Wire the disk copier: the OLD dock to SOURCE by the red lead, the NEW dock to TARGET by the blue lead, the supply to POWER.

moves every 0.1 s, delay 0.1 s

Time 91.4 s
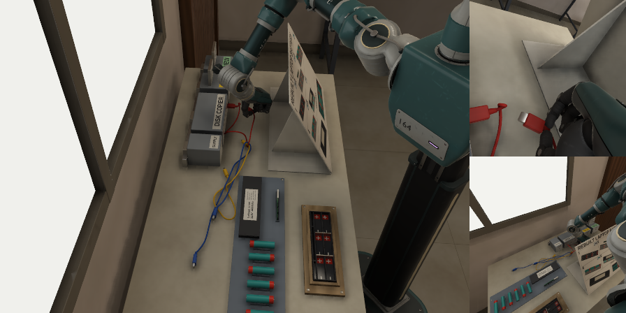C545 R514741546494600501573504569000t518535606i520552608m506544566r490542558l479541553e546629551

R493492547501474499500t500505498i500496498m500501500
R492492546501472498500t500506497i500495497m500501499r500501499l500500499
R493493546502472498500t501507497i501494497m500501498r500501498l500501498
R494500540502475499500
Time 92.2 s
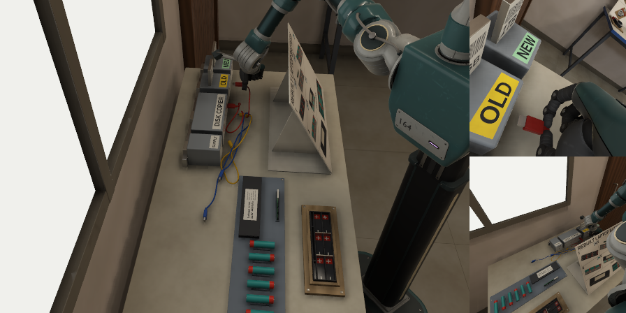C545 R508742578494600500518501598000t517535606i521551608m507545563r490543556l478542551e550624553

Rt501506498i501495498r500501499
Rt501504499i501497499
Rm500500501r500500501l500499501
Ri500496498m500499502r500499502
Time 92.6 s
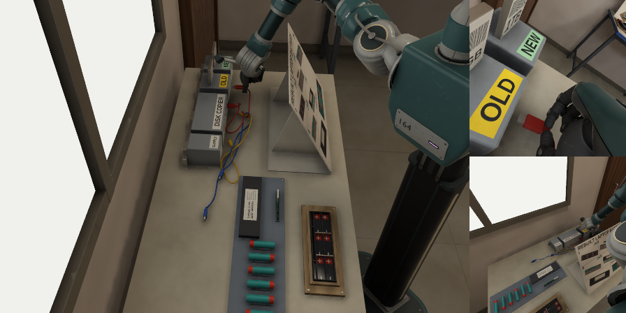C545 R508743578493600501517500598000t517535607i520552608m507545563r490543556l478542551e550625552

hold
hold
hold
hold
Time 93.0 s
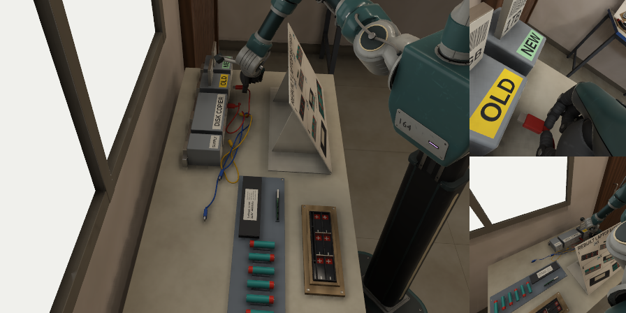C545 R508743578493600501517500598000t517535607i519552608m507544565r490542558l478541552e550625552

hold
hold
hold
hold
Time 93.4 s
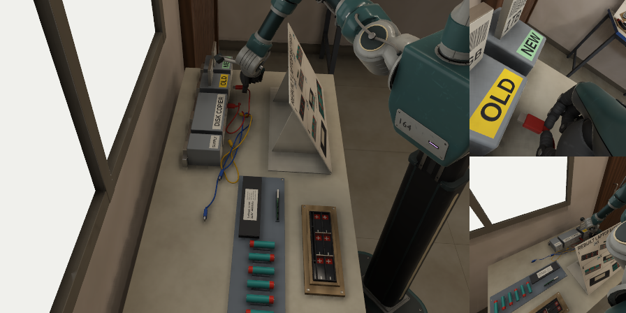C545 R508743578493600501517500598000t517535607i519552608m507544565r490542558l478541552e550625552

hold
hold
R497502500504498500500
R495504500507496499500
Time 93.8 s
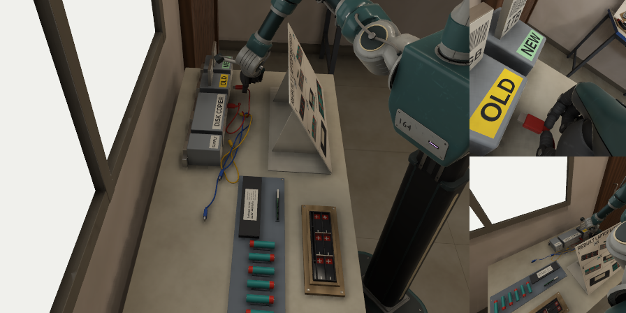C545 R508743578493600501517500598000t517535607i519552608m507544565r490542558l478541552e549625552

R495504500
R496502500502499500500
R497500500
R498499499
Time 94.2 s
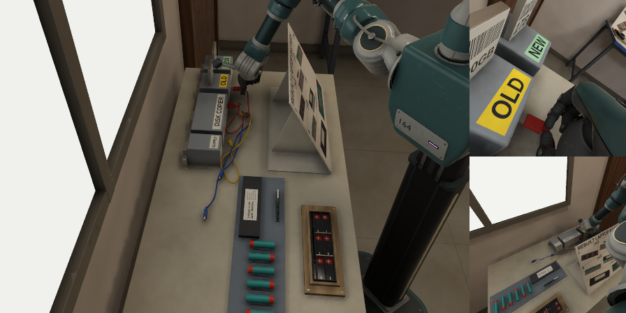C545 R506745578493600507514494599000t517535607i519552608m507544565r490542558l478541552e547627551

R498499499
R497500499
R497500500
R496499500
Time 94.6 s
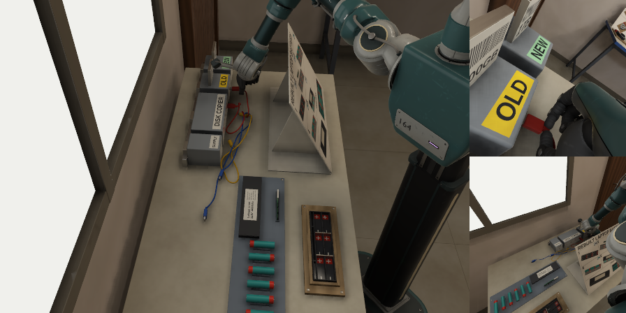C545 R505745578493600507514494599000t517535607i519552608m507544565r490542558l478541552e546628551

R495499499t501506497i501495497m500500501l501500501
R495500499m500501500l501500500
R494500499t502507497i501494496m500501499r500500499
R494500499t502508497i501493496m500501498l500501499
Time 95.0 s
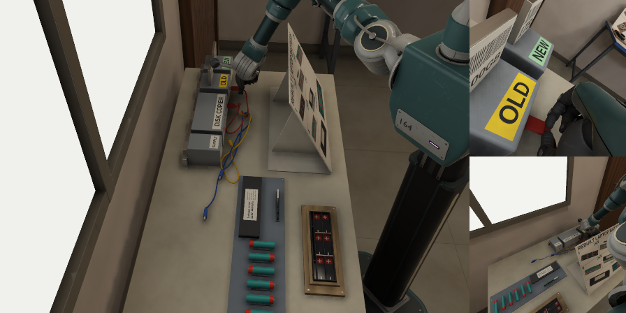C545 R504745579493600507514494599000t516535607i519552608m507544565r490542558l478541553e546628551

R494499498t503508496i502492495r500501498l500501499
Rt503508496l500501499
hold
Rt503508496
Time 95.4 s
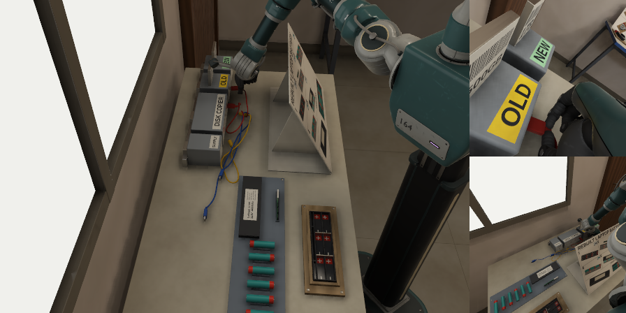C545 R503745579493600507514494599000t515536606i519552608m507545563r490543556l478542551e546628551

R495500498t503510495i502491494
R492500498t504512493i503488492
R488500498t504513493
R486500498
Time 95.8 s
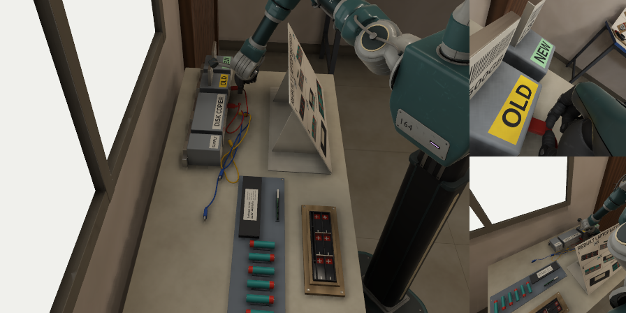C545 R503745580494599508515493599000t514537606i519552608m507545563r490543556l478542551e545629551

R486500497
R487500497m500500499
R488500497
R492500496
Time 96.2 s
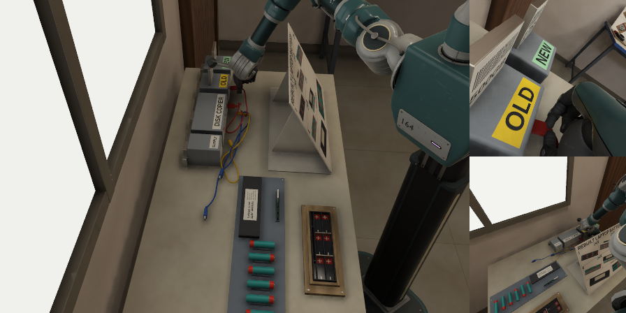C545 R502745580494599508515493599000t513537606i519552608m507545563r490543556l478542551e545629551

R496500496
R499500496
R502500496
R504499495e504501502
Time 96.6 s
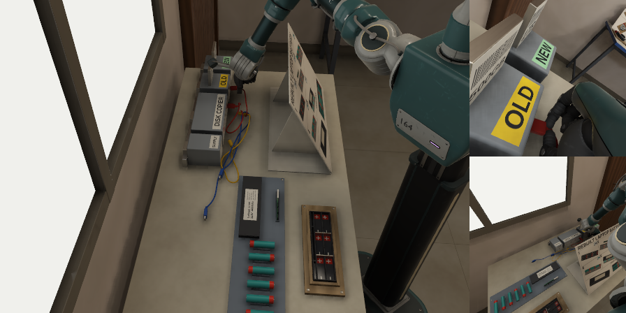C545 R502745579493599507514494599000t515537606i519552608m507545562r490543556l478542551e545628551

R504499496
R503499497
Rt503510495i502490494
Rt502507497i501493496
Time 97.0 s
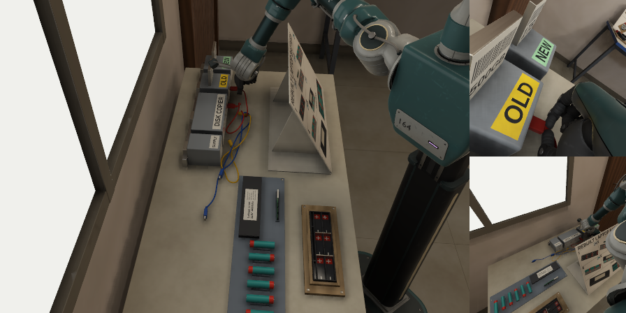C545 R503745578493599507514494599000t516537606i519552608m507545562r490543556l478542551e546628551

Rt502508496i502492495
R501499499t502510495i502490494
R495499500t502511494i502489493
R489499500t503513493i503488492
R487500500t503511494i502490493
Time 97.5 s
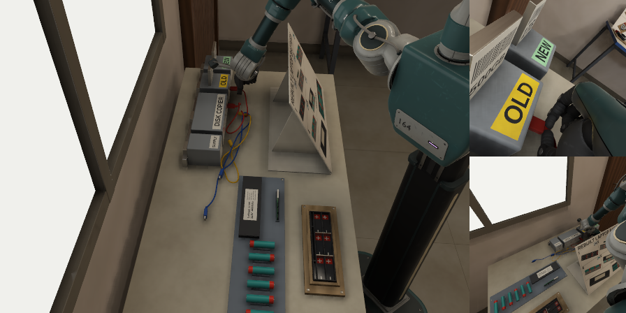C545 R503745579494600507514494599000t516537606i520552608m507545562r490543556l478542551e546629551

R486500499t503512494i502488493
R486500499i503488492
R485500498
R485500498500499501500
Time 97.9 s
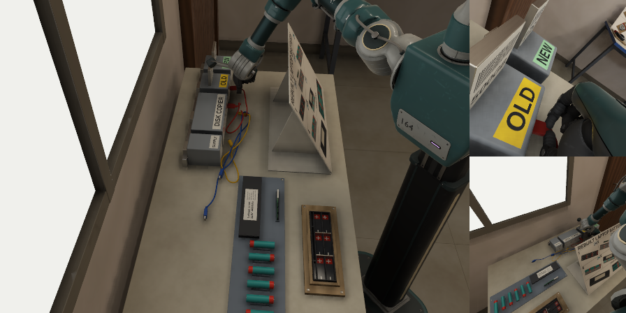C545 R502745580494600508515493599000t513537606i519552608m507545562r490543556l478542551e545630551

R487500498
R492499497
R498499496
R501499496
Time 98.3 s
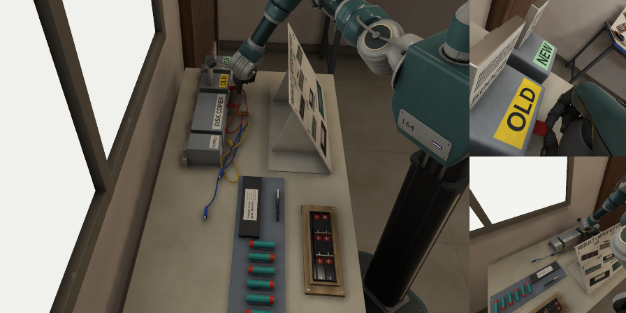C545 R502745580493599508515493599000t513537606i519552608m507545562r490543556l478542551e545630551

R503499496
R504499495
R505499496
hold
